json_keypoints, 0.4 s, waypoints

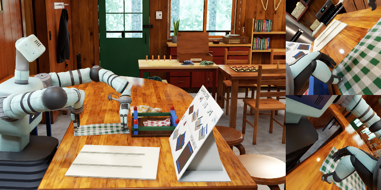R 322 -27 1041, 0 0 -100, -13 99 0, 53, tips 13 7 104, 17 72 105, 4 72 105. L 548 27 1029, -1 2 -100, -13 99 2, 34, tips 13 -16 105, 18 -63 105, 3 -63 105. Base. Camera 695 -1695 1626, -3 97 -24, 100 3 0
{"right": {"points": [322.3, -27.2, 1161.4, 327.3, -63.3, 1041.3, 317.5, 9.1, 1041.4], "thumb": [12.8, 6.6, 104.4], "index": [17.5, 72.2, 105.0], "middle": [3.8, 72.2, 105.4]}, "left": {"points": [549.0, 24.7, 1148.7, 544.3, 53.9, 1029.3, 551.5, 0.5, 1028.1], "thumb": [12.7, -16.3, 104.8], "index": [17.6, -62.9, 105.2], "middle": [3.4, -62.7, 105.4]}, "base": [0.0, 0.0, 0.000]}

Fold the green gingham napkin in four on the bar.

{"right": {"points": [325.1, -30.4, 1173.8, 328.5, -66.9, 1053.6, 322.2, 7.2, 1053.9], "thumb": [12.9, 6.1, 104.4], "index": [17.4, 72.3, 105.0], "middle": [3.8, 72.8, 105.4]}, "left": {"points": [549.1, 21.9, 1161.4, 544.4, 54.6, 1042.9, 551.8, 1.2, 1040.1], "thumb": [12.6, -15.8, 104.7], "index": [17.5, -63.1, 105.2], "middle": [3.3, -63.6, 105.1]}, "base": [0.2, -0.2, 0.000]}
